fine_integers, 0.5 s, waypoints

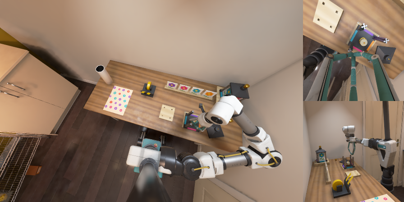R 306 -275 1022, 0 -1 -100, -10 -99 1, 0, tips 0 -5 200, 4 3 200, -5 3 200. Base. Camera 145 1 1747, 35 7 -93, 19 -98 -1
30581,-27519,102205,31273,-1609,21,0,0,-486,19956,403,315,20033,-531,281,19989,0,0,0

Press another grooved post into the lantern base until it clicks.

30631,-26187,99501,31409,-1486,-11,0,0,28,19750,-316,-93,19744,183,-127,19686,2,41,3
